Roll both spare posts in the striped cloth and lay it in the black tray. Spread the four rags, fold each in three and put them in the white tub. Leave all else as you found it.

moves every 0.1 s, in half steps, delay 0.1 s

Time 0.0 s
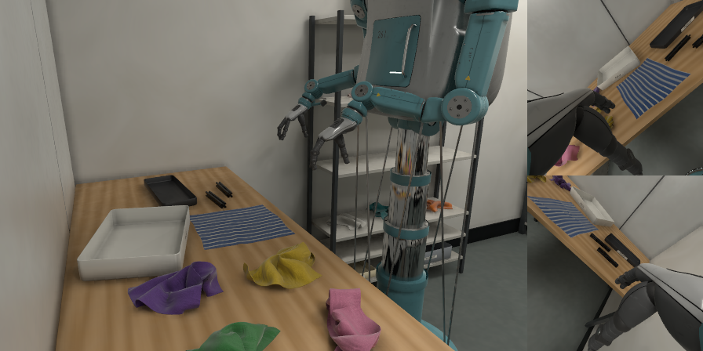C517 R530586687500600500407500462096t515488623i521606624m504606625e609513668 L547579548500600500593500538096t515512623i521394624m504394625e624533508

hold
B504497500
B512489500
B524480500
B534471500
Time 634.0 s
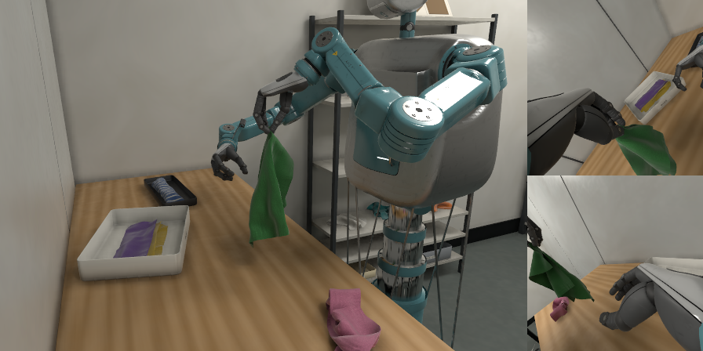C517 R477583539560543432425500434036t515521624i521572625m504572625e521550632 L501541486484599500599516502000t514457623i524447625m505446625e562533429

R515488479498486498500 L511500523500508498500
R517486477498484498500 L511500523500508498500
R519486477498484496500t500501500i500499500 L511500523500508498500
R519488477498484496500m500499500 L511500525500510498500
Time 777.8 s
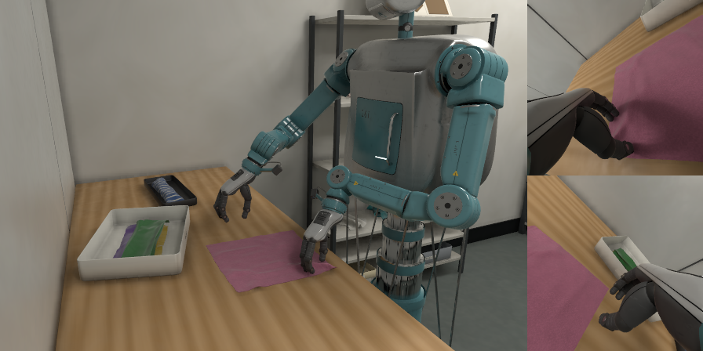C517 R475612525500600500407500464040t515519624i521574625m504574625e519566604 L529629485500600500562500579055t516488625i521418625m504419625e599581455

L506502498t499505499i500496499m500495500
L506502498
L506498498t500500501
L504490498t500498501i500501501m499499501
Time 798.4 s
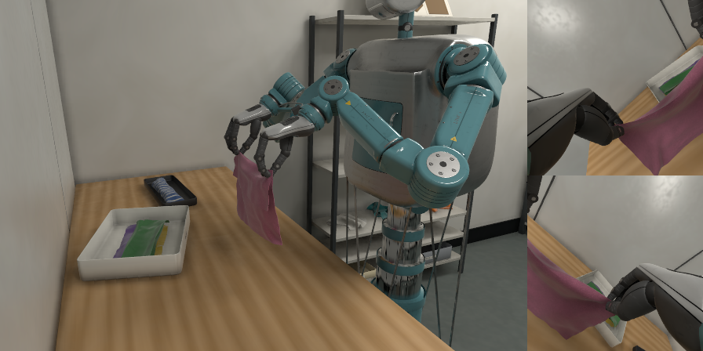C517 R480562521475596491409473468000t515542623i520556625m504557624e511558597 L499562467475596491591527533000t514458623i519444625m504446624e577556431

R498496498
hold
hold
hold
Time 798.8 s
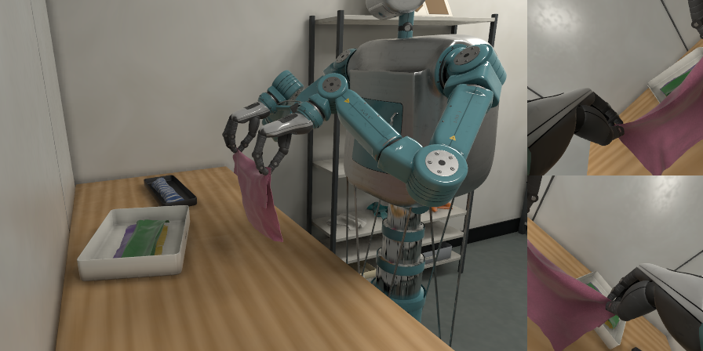C517 R479561520474596491409473468000t515542623i520556625m504557624e510558596 L498560467474596491590527533000t514458623i519444625m504446624e577555431

hold
hold
hold
hold
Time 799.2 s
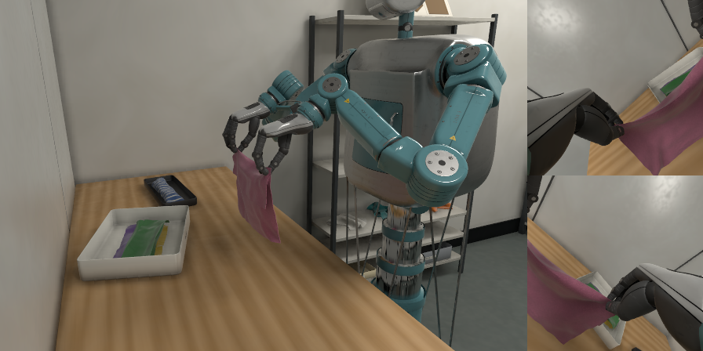C517 R479561520474596491409473468000t515542623i520556625m504557624e510558596 L498561467474596491590527533000t514458623i519444625m504446624e577556431

hold
hold
hold
hold
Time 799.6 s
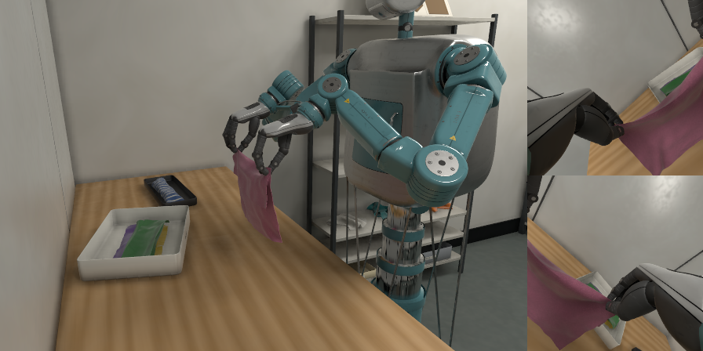C517 R479561520474596491409473468000t515542623i520556625m504557624e510558596 L498561467474596491590527533000t514458623i519444625m504446624e577556431

hold
hold
hold
hold
hold
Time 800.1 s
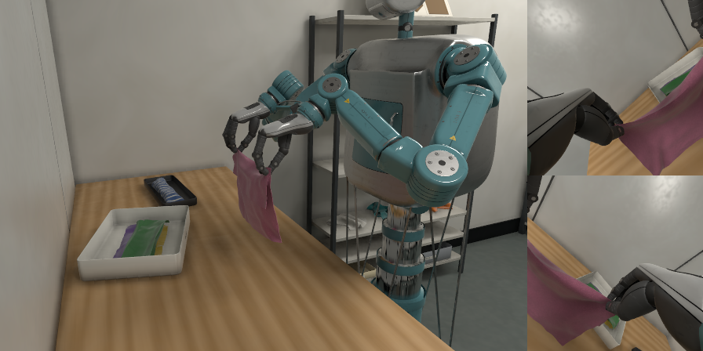C517 R479561520474596491409473468000t515542623i520556625m504557624e510558596 L498561467474596491590527533000t514458623i519444625m504446624e577556431

hold
hold
hold
hold
B504494497
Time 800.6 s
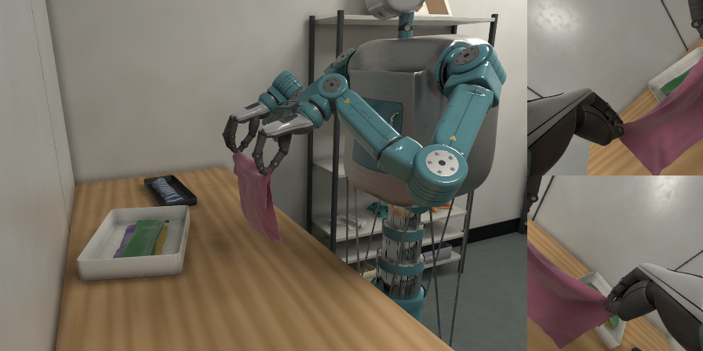C517 R479561520474596491409473468000t515542623i520556625m504557624e510558596 L498561467474596491590527533000t514458623i519444625m504446624e577556431

B512483491
B520470484
B526460479
B530453476
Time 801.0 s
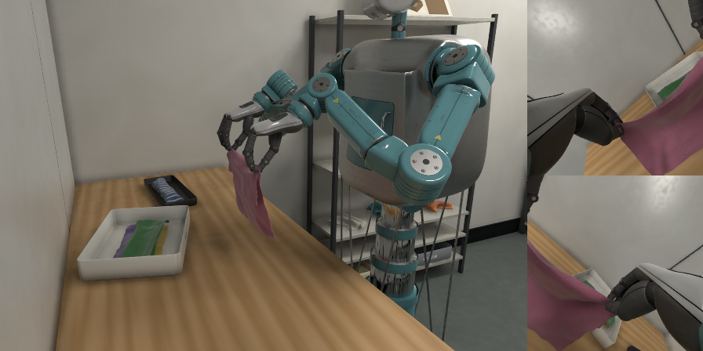C517 R473560527474596492409472470000t515542623i520556625m504557624e505558603 L490560474474596492591528530000t514458623i519444625m504446624e567556437

R500500502 L500500502498500500500 B532451475
L500500500 B531453475
B527459478
B522467482
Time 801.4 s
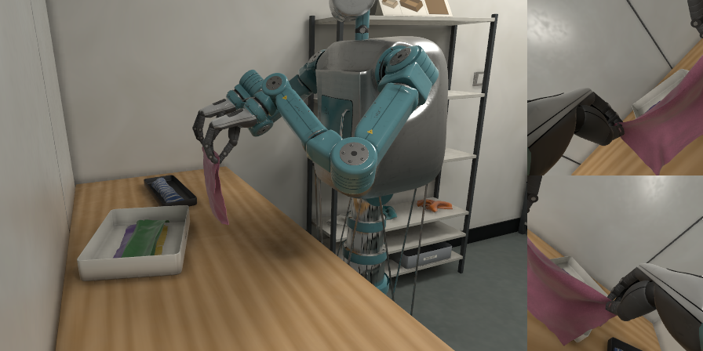C517 R451561553473596493407473477000t515542623i520556625m504557624e490558625 L465561498473596493593528523000t514458623i519444625m504446624e539556454

B515477488
B507490494
hold
hold
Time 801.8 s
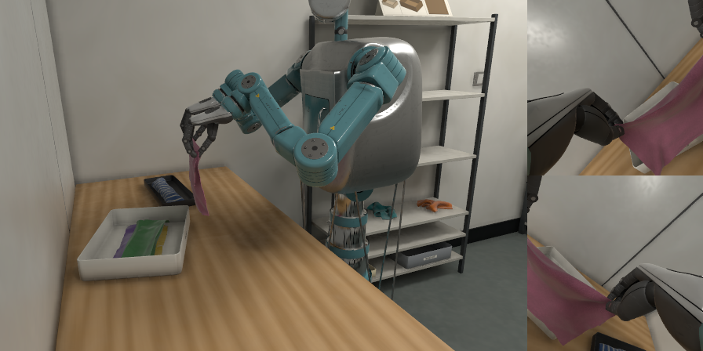C517 R441561567473596494406473481000t515542623i520556625m504557624e483558637 L452561511473596494594527519000t514458623i519444625m504446624e525555464

hold
hold
hold
hold
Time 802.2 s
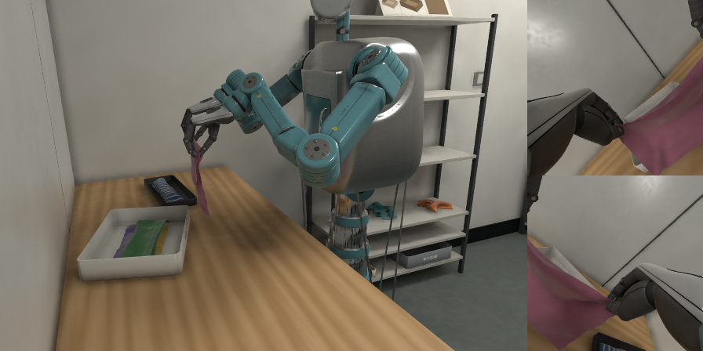C517 R442561565473596495406473481000t515542623i520556625m504557624e483558636 L453561510473596494594528519000t514458623i519444625m504446624e526555464

hold
hold
hold
hold
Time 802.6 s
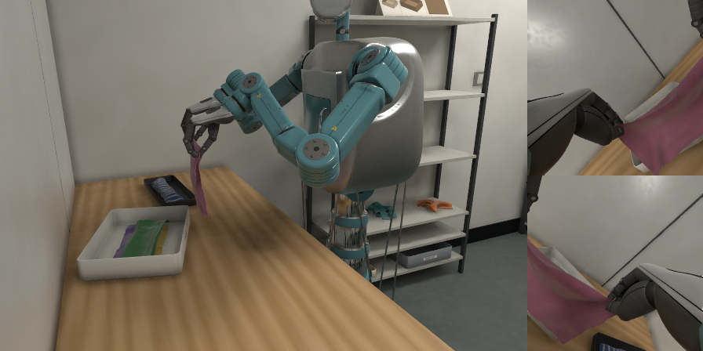C517 R442561565473596495406473481000t515542623i520556625m504557624e483558636 L453561510473596494594528519000t514458623i519444625m504446624e526555464

hold
hold
hold
hold
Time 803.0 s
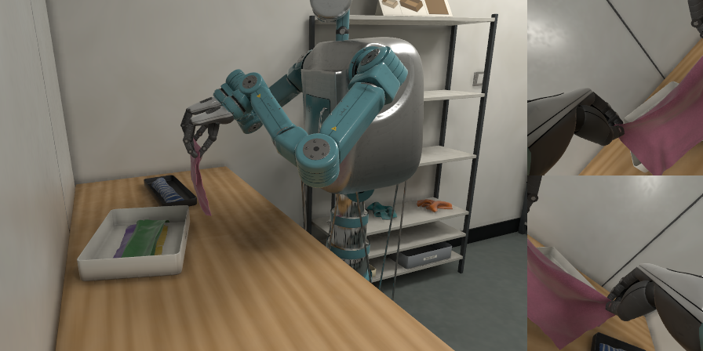C517 R442561565473596495406473481000t515542623i520556625m504557624e483558636 L453561510473596494594528519000t514458623i519444625m504446624e526555464

hold
hold
hold
hold
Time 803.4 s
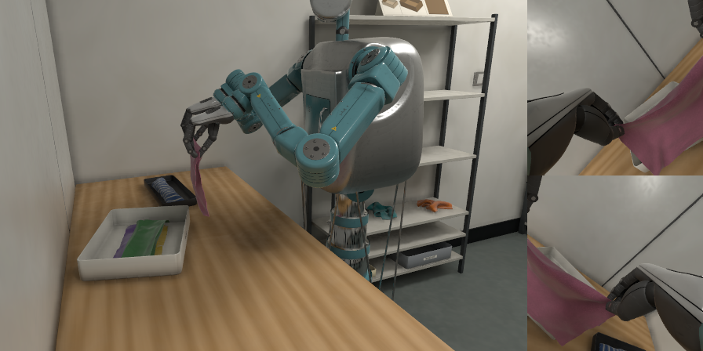C517 R442561565473596495406473481000t515542623i520556625m504557624e483558636 L453561510473596494594528519000t514458623i519444625m504446624e526555464

hold
hold
hold
hold
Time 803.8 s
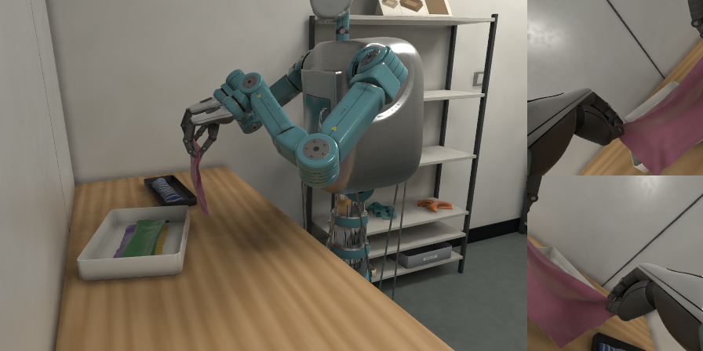C517 R442561565473596495406473481000t515542623i520556625m504557624e483558636 L453561510473596494594528519000t514458623i519444625m504446624e526555464

hold
hold
hold
R495500488500502500500 L489500489500502500500
R489500479 L481502475
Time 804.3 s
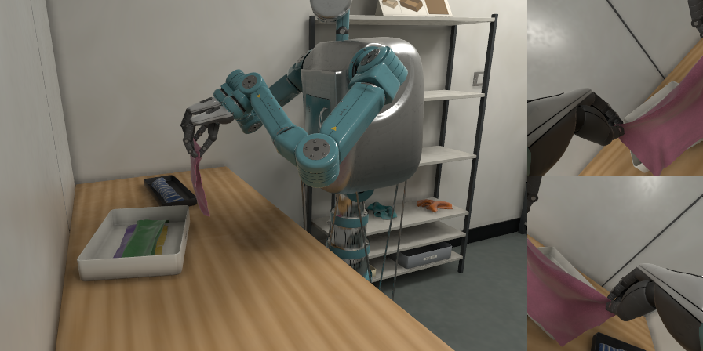C517 R442561565473596495406473481000t515542623i520556625m504557624e483558636 L453561510473596494594528519000t514458623i519444625m504446624e526555464

R484500471500504500500 L474502467500504500500
R482500471500504500500 L472504467500506500500
R481500473500506500500 L468506468
R479500473 L468508470500504500500
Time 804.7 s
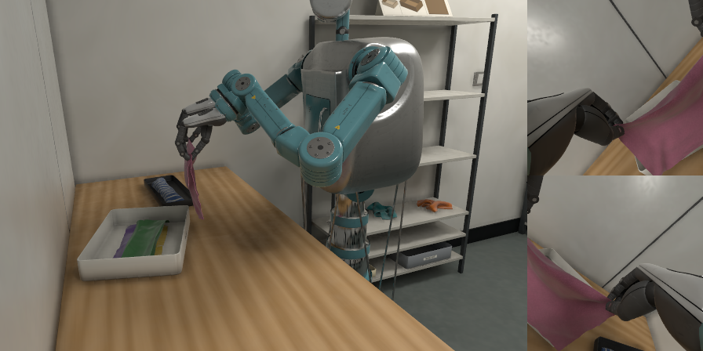C517 R439561560473596495405473483000t515542623i520556625m504557624e481557631 L448561504473596495595527517000t514458623i519444625m504446624e527554461

R477500473500506500500 L466510470502506500500
R475500475500506502500 L464512470500506502500
R473500475500506502500 L464514472500506502500
R471502479500504500500 L463516478500506500500
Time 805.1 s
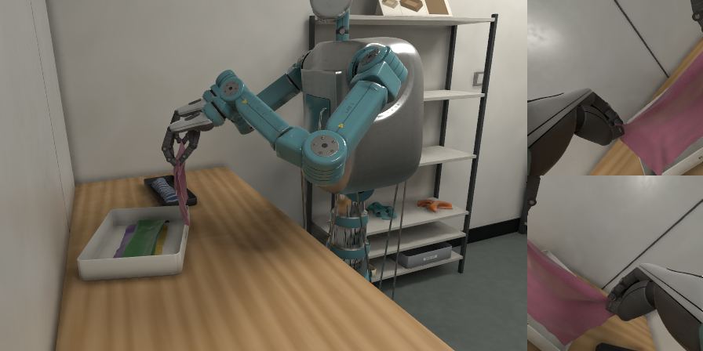C517 R434561555473596497405473487000t515542623i520556625m504557624e480556624 L441563498473596496595527513000t514458623i519444625m504446624e528553459

R467502482498504500500 L461518480500504500500
R465506484498504500500 L461522484500504500500
R461518490 L459528488
R458530494 L458536492
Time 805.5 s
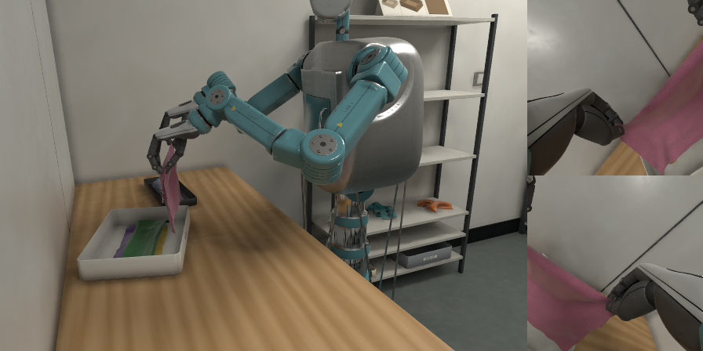C517 R428561551473596497404473490000t515542623i520556625m504557624e479554619 L434566494473596497596527511000t514458623i519444625m504446624e527552459

R456540496 L456542496
R458546498e500502504 L458544498
R462544498500500502500 L462540500500500502500
R464538500 L466536498
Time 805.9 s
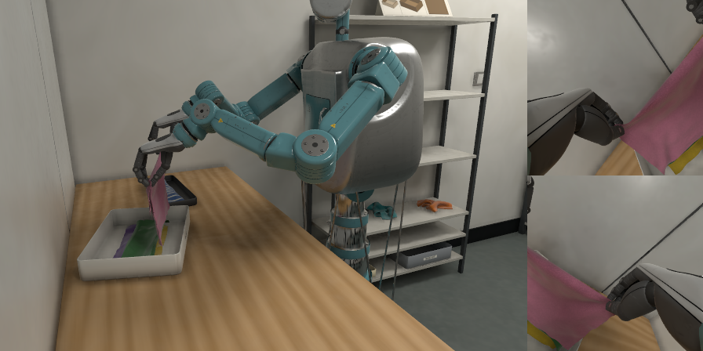C517 R418569550473596497404473490000t515542623i520556625m504557624e479554619 L424575493473596497596527510000t514458623i519444625m504446624e524553464

R470532498 L470530498500500504500
R474528497498500504500 L474526497
R476526497 L476526497500500504500
R476526497500500504500 L474526497498500504500
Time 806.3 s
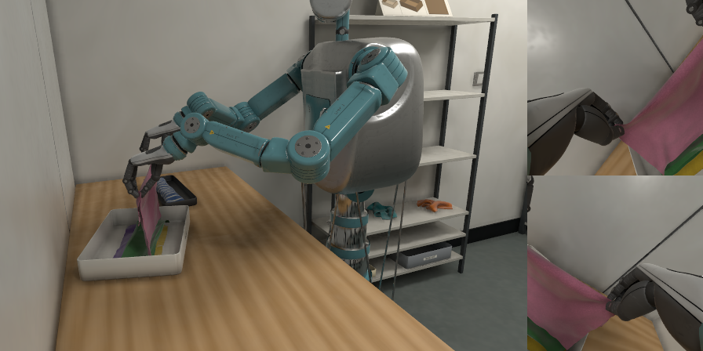C517 R412576549472596497405471490000t515542623i520556625m504557624e479555618 L418582492472596498595528510000t514458623i519444625m504446624e521554468

R474526497500500506500 L474526497498500504500
R474528497498500506500 L474526497500500506500e489498515
R472530497498500506500 L474528497500500506500
R470530498498500506500 L474530497498500506500
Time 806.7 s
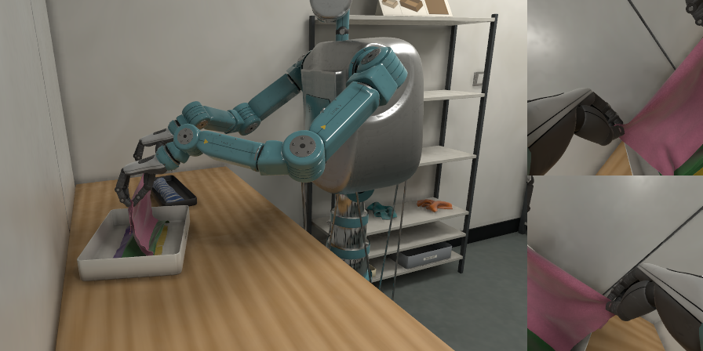C517 R407581549469595497406469490000t515542623i520556625m504557625e480555617 L413587492469595497595531509000t514458623i519444625m504446624e519555471

R468534498500500506500 L472534497498500506500
R468536498500500506500 L472534497498500508500
R468536496498500506500 L472532497
R470534496498500506500 L476532497500500506500
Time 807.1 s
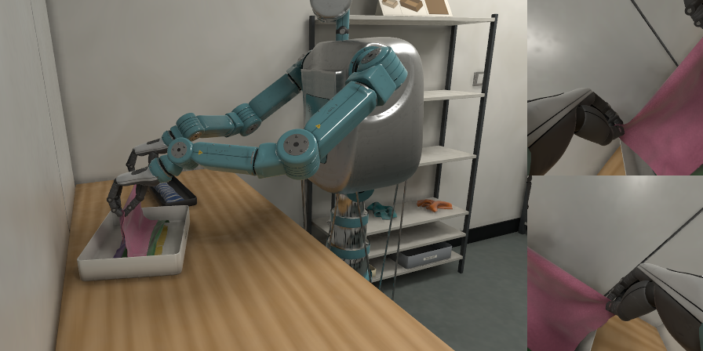C517 R399589548465593497407464491000t515542623i520556625m504557625e480555614 L406594491464593496593536509000t514458623i519444625m504446624e516555476

R474534499498500506500 L478530497500500506500
R482532499498498506500 L484530497500500506500
R488532501 L488526499498500506500
R494528498500500504500 L494526498
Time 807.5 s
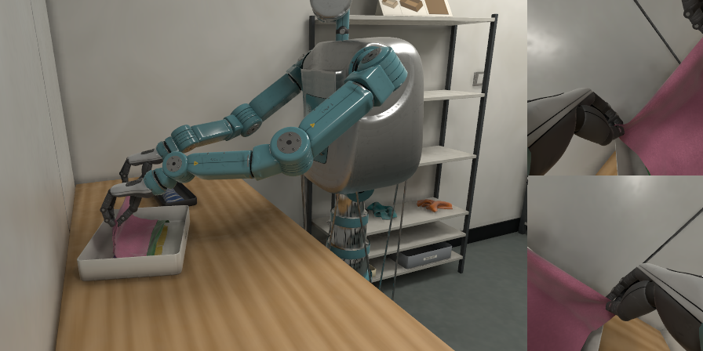C517 R394596548461592496409461491000t515542623i520556625m504557625e481555610 L401601491461592497592539509000t514458623i519444625m504446624e513554482

R496526498 L496522500
R496524500 L496520498
R498522500 L498518500
R500518500 L500516500
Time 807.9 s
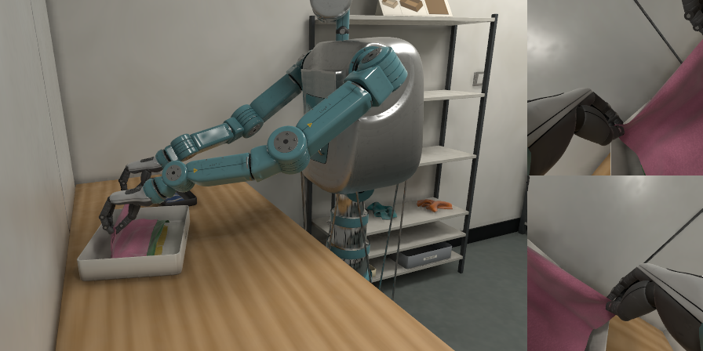C517 R393601548459591496409459491000t515542623i520556625m504557625e482556607 L400605491459591496591541509000t514458623i519444625m504446624e511554486

R500512500 L500510500
hold
hold
hold
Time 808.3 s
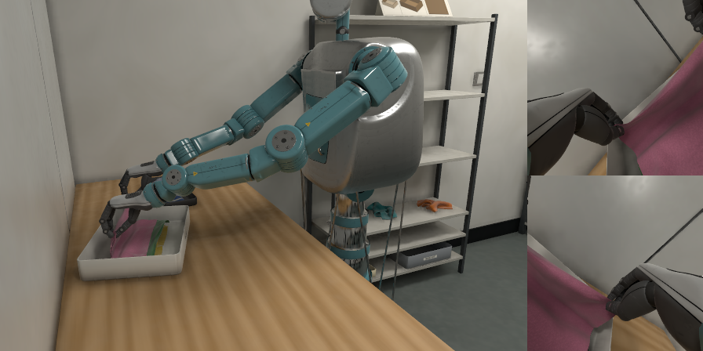C517 R393604548459591496409459491000t515542623i520556625m504557625e483556606 L400608491459591496591541509000t514458623i519444625m504446624e511554487

R504500502 L506500500
R510502501500500498500 L510502499
R514504503 L512504501500500498500
R516506501 L514502501
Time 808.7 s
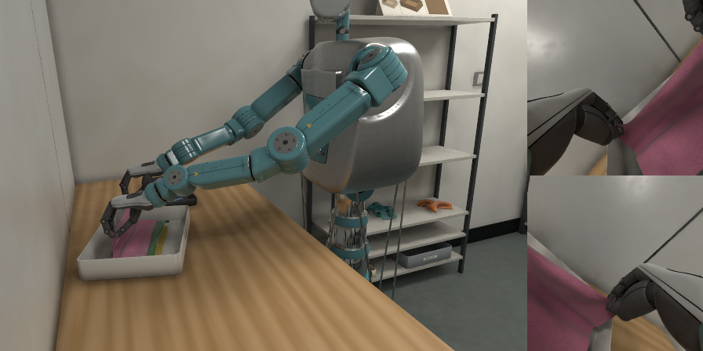C517 R393604548460591496409460491000t515542623i520556625m504557625e483557606 L401608491460591496591541509000t514458623i519444625m504446624e512555486

R518510501e503508514 L516506501
R520510501500500498500 L518508501502500498500
R522510503502500496500 L518508501
R522514503 L518510501500500496500
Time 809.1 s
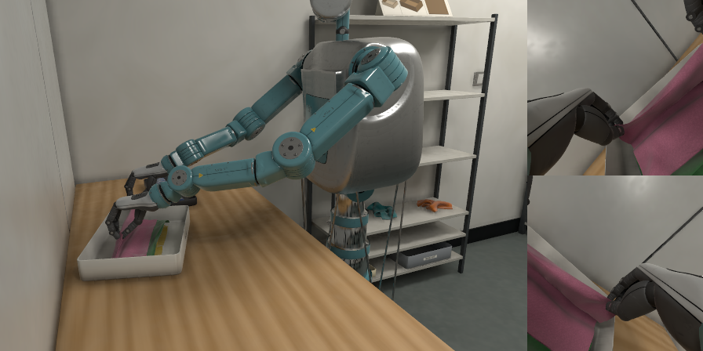C517 R397606548460592496409460491000t515542623i520556625m504557625e484558609 L404609491461592496591539509000t514458623i519444625m504446624e515558484

R522518503500500496500 L520512503500500496500
R522520503500500496500 L520516503500500496500
R520522503500500496500 L518518501
R518522503 L514518501502500496500
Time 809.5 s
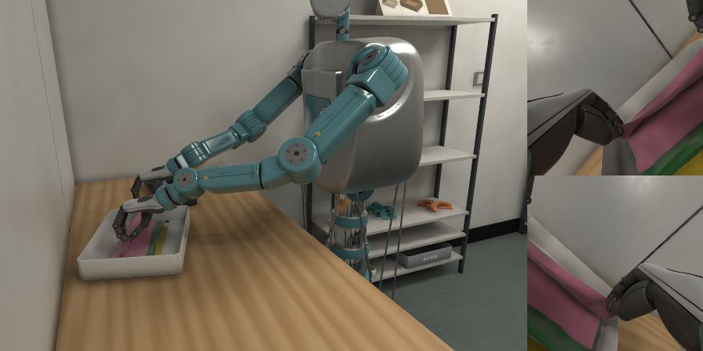C517 R401609549463593496408463490000t515542623i520556625m504557625e486561611 L408611491463593496592537509000t514458623i519444625m504446624e518561482

R514522503500500498500 L514520501
R514524501502500498500 L512518501500500498500
R512524501502500498500 L510518501
R508524500500500498500 L508518502500500498500
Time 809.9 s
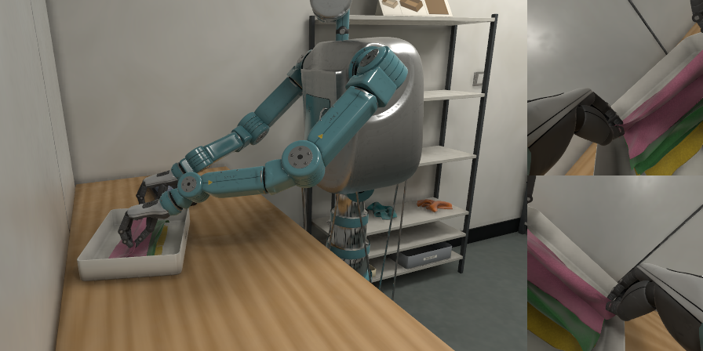C517 R405614549465593496407465490000t515542623i520556625m504557625e488563612 L411615492465594497593535510000t514458623i519444625m504446624e520562482

R506522502 L506518502
R504520500500500498500 L504514502
R504512500 L502510500
hold
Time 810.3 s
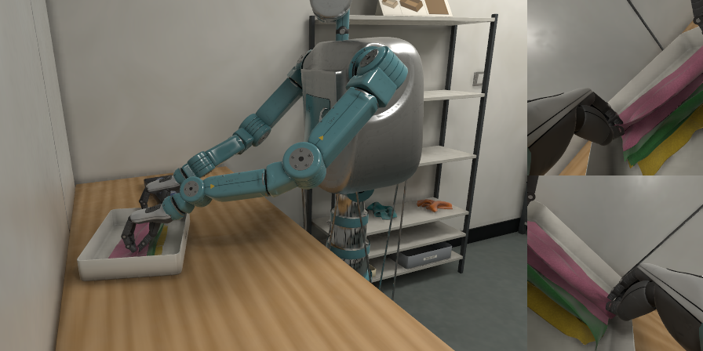C517 R407618549466594496407465490000t515542623i520556625m504557625e489564611 L413619492466594497593534510000t514458623i519444625m504446624e521563483

R500500500
hold
hold
hold
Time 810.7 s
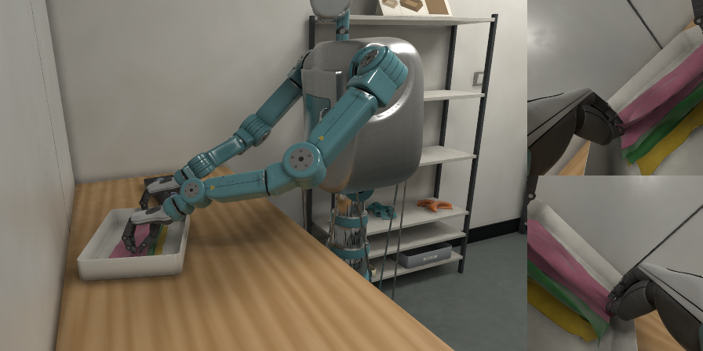C517 R407619549466594497406466490000t515542623i520556625m504557625e489565611 L413619492466594497593534510000t514458623i519444625m504446624e521564483

R502500500 L502500500
R504500500 L506500500
R506502502 L508502500
R506502502 L508502502t504479490
R504500500500500498500t502515494i500489496m501495498 L504500502500500498500t503485494i501513495m500504498
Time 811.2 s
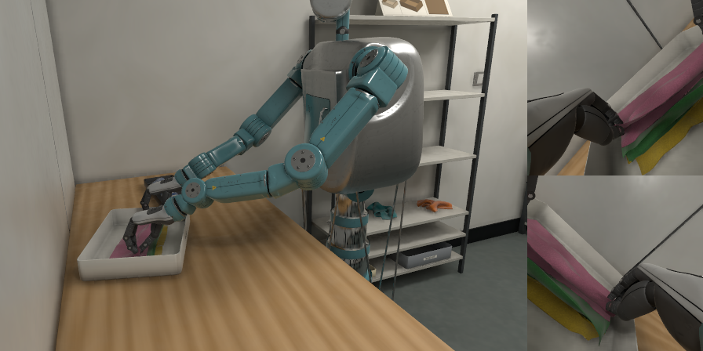C517 R408619549466594497406466490000t515542623i520556625m504557625e489565611 L414619492466594497593534510000t514458623i519444625m504446624e522564482

R500498500500500496500t501502499i501497499m500500499 L500498500500500494500t501498499i501504498m500499500
R498496500500500494500t500492501i501503500m500503500 L498496498502500494500t500507501i501497500m500494501
R498496500502500494500t500491502i501504501m500503501 L498498500502500494500t500508501m500495501
R498496500502500494500t499487501i500508501m500506501 L498498500500500494500t500513502i501492501m500491502
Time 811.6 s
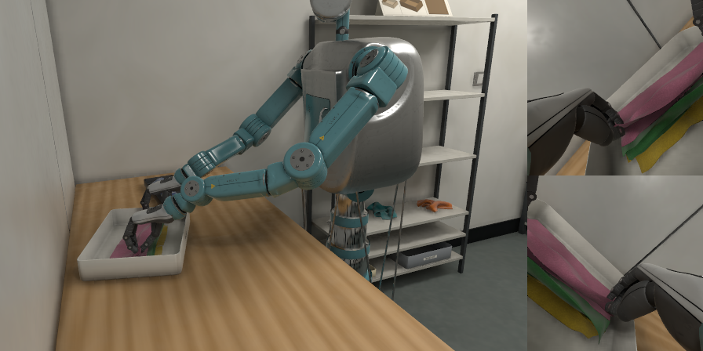C517 R408619549469595497406468490001t516541623i521556625m504558624e489565611 L414619492468595497594532510000t515459623i521444625m504445624e521563482

R498498498500500494500t500494501i500504501m500503501 L498496500500500494500t500506501i501496501m500497501
R498498500500500494500t500494500i500505500m500506500 L498496500502500494500t500507500i500494500m500494500
R498496500502500494500t500499500i500501500m500502500 L498496500502500494500t500501500i500499500m500499500e490486493
R498496500502500494500t500495500i500506500m500506500 L498496500500500494500t500506500i500494500m500494500
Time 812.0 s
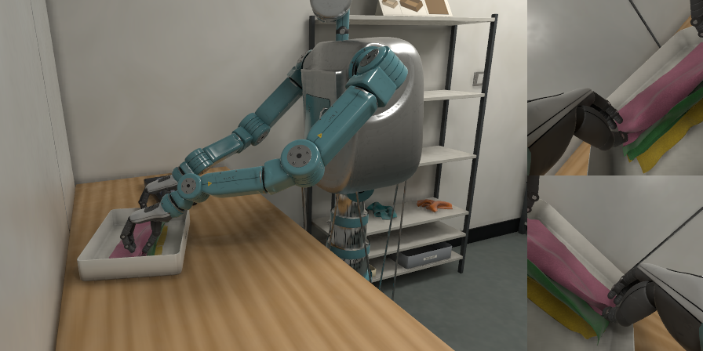C517 R408619549473596497404473490019t515530624i521563625m504564625e488564611 L414619492473596498596527510018t515470624i521437625m504437625e520562482

Rt500498500i500502500m500502500 L500498498500500494500t500502500i500498500m500498500
R504498500500500496500t500495500i500505500m500504500 L504498500t500505500i500495500m500495500
R510498501500500496500t500498500i500501500m500501500 L508498502500500496500t500501500i500499500m500499500
R512498501500500496500t500496500i500503500m500503500 L514498501t500503500i500497500m500496500
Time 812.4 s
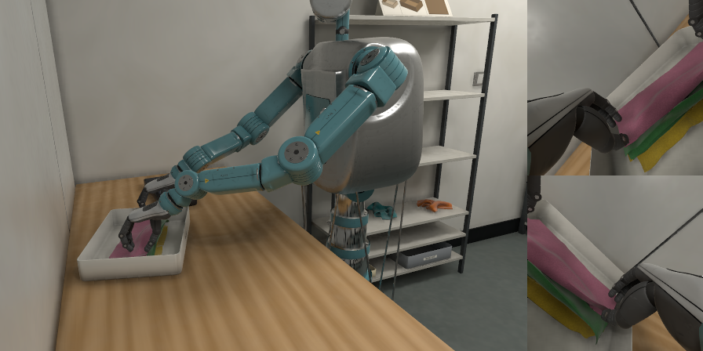C517 R408618549476597497403476490027t515526624i521568626m504568625e487563611 L414618492476597497597524510026t515474624i521432625m504433625e518560481

R514496501t500498500 L514496501502500496500m500498500
R514492501502500496500t500497500i500503500m500503500 L516494501502500496500t500503500i500497500m500497500
R516488503502500496500 L514488501500500496500
R514474501500500496500i500502500m500502500e493496516 L514474501500500496500t500502500i500498500m500498500
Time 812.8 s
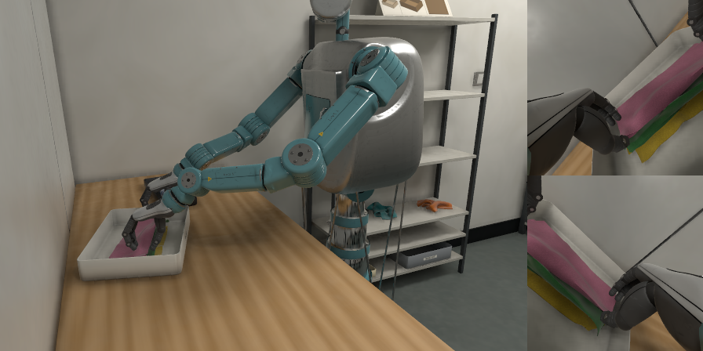C517 R411617550479598498403479490032t515523624i521570626m504570625e488564612 L417617492479598498597521510032t515476624i521430626m504430625e520561478

R514460501500500496500t500498500 L514460503502500496500t501502500
R514448501502500496500m500501500 L514448501502500496500i500499500
R516444501502500496500 L516442501500500496500
R520446503500498496500 L520446499500498498500
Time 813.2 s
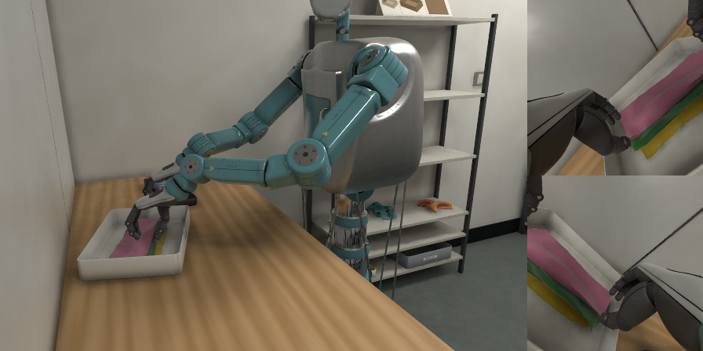C517 R415608550481598498402481490035t515521624i521572626m504572625e487563616 L420608492482598498598518510035t515478624i521428626m504428626e522560474

R526452509500496498500 L526454501500496498500
R537460510500494498500 L532460498500494498500
R541462514500494500500 L534460496500494500500
R547466516500496500500 L538466494500496500500
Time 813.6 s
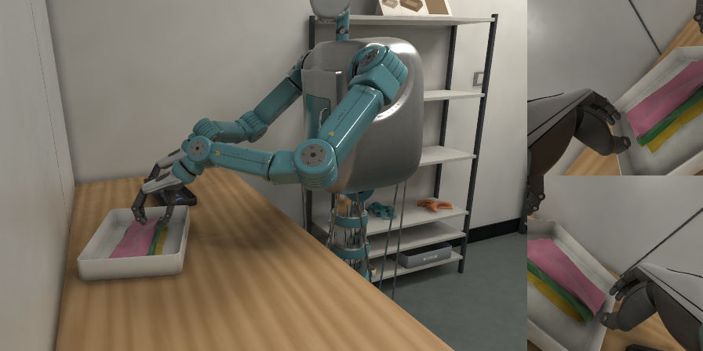C517 R420599551483598498402483487036t515521624i521572626m504572625e486563621 L425600492483598498598517513035t515478624i521428626m504428626e525559469

R551470517500496500500e504504534 L542470494500496500500
R553472517502496500500 L544472494500496498500
R553476517502494498500 L542474492500494498500e525494473
R549480515 L540480492
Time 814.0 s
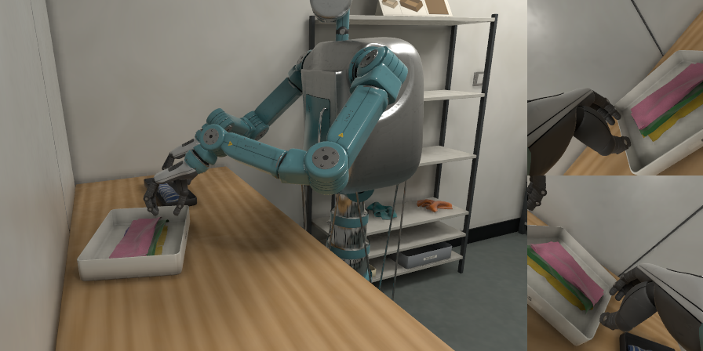C517 R432592555482598497403482484036t515521624i521572626m504572625e487564628 L435592491483598497597517516035t515478624i521428626m504428626e531560463

R543484516500496500500 L536484492500496500500
R526492509500498500500 L522492497
R510498503 L508498500
hold
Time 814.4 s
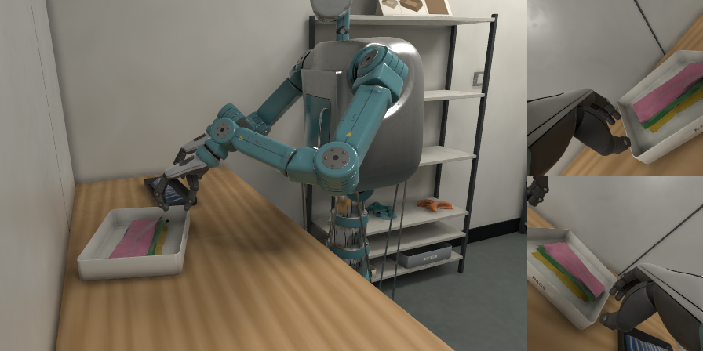C517 R439589558483598497403482481036t515521624i521572626m504572625e490565633 L441589490483598497597518519035t515478624i521428626m504428626e535559459

hold
hold
R506496504t501498500i500502500m500502500 L510496497t500502500i500498500m500498500
R511494509i500503500 L522494495
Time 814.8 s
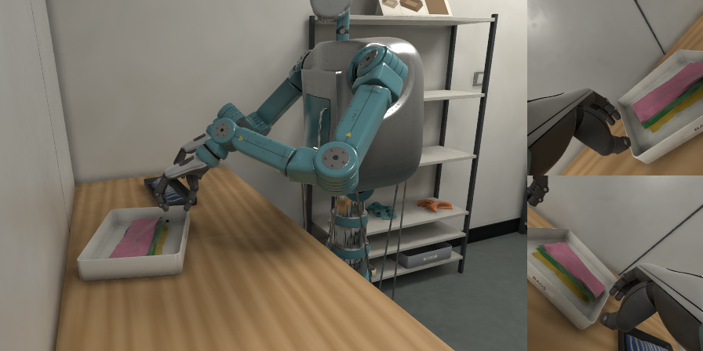C517 R439589558483598497403483481036t515521624i521572626m504572625e489565632 L441589490483598496597517519035t515478624i521428626m504428626e535559459

R515492513500498500500t500496500i500504500m500504500 L532492494t500504500i500496500m500496500
R517490513t500498500i500502500m500502500 L534490494t500502500i500498500m500498500
R519490515500498500500t500495500i500504500m500505500 L536490492500498500500t500505500i500495500m500495500
R521490517t500498500i500502500m500502500 L538490492t500502500i500498500m500498500
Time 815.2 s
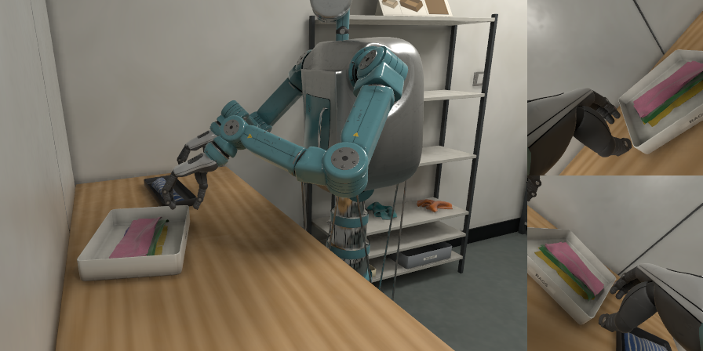C517 R442587560483598497404482480043t515518624i521575626m504576625e490566635 L447587488483598496597518519042t515482624i521425626m504425626e540559456

R521488517500498500500t500494500i500506500m500506500 L542488492t500506500i500494500m500494500
R521488519500498500500t500498500i500502500m500501500 L544486492502498500500t500502500i500499500m500499500
R521488519t500493500i500507500m500506500 L544488492t500507500i500494500m500494500
R523488517500498500500t500498500i500502500m500501500 L544488492500498498500t500502500i500499500m500499500
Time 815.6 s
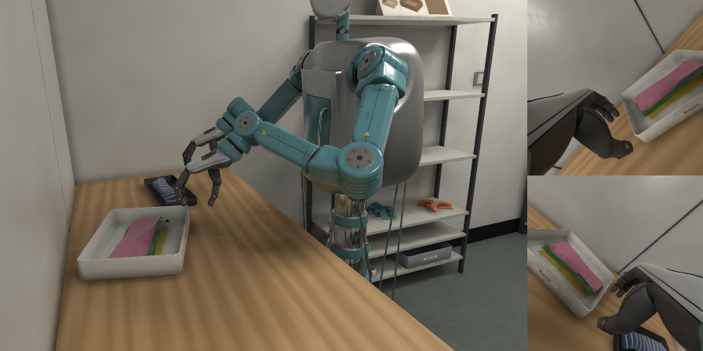C517 R447585564483598496404482479051t515514624i521580626m504580626e492566639 L456585486483598497596518520051t515486624i521420626m504420626e546558452

R523488517t500493500i500506500m500507500 L544488492t500507500i500493500m500493500
R523488519500498498500t500498500i500501500m500502500 L544488490t500502500i500498500m500498500
R521488517500498498500t500493500i500507500m500507500e499494520 L542490492500498500500t500507500i500493500m500493500
R519488517502498500500t500498500i500502500m500502500 L540488492t500502500i500498500m500498500e529480478
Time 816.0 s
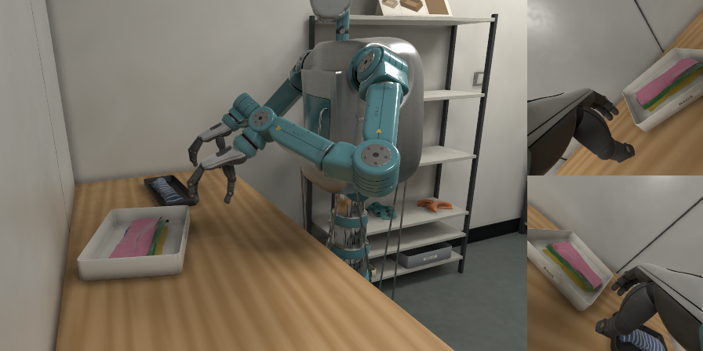C517 R452582568483598496404483478061t515508624i522585626m504585626e493566642 L465582484483598496596517521061t515491624i521415626m504415626e553556448

R519490515t500493500i500507500m500507500 L538490492t500507500i500493500m500493500
R519490515500498500500t500497500i500502500m500503500 L536490492t500503500i500498500m500497500
R517492513t500494500i500506500m500506500 L532492494t500506500i500494500m500494500
R513492511500498500500 L526492495500498500500t500504500
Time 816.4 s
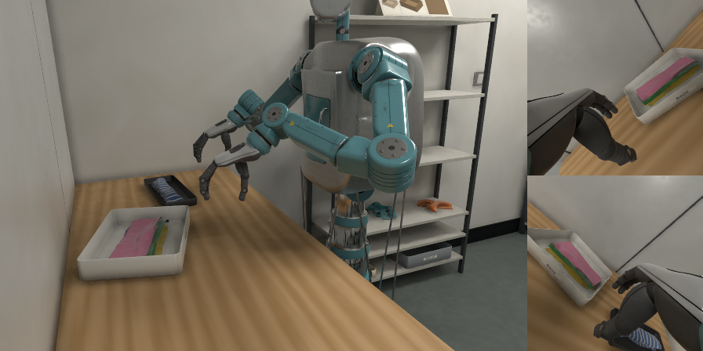C517 R456580571483598496404482476073t515503625i522590626m504591626e493565646 L473580483483598496596518522072t515497625i522410626m504409626e559552444

R506496506 L516496497
R502498502
hold
R500500500
